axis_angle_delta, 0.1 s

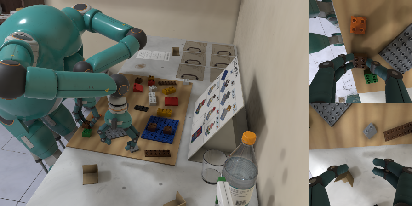R 457 -303 80, -1 0 -100, 100 3 -1, 52, tips 0 -35 133, 12 34 134, -12 34 134. L 264 -146 29, -1 0 -100, 98 -19 -1, 25, tips 0 20 144, 12 -22 146, -12 -22 146. Base. Camera 738 -1040 739, -18 83 -52, 97 24 4

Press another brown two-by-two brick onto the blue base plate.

right thumb: 0.0 0.0 0.0; index: 0.0 0.0 0.0; middle: 0.0 0.0 0.0
left position: 0.1 0.0 0.5; gripper: 1.0; thumb: 0.0 -2.7 -1.3; index: 0.0 2.3 -0.9; middle: 0.0 2.3 -0.9
base: 0.0 0.0 0.0
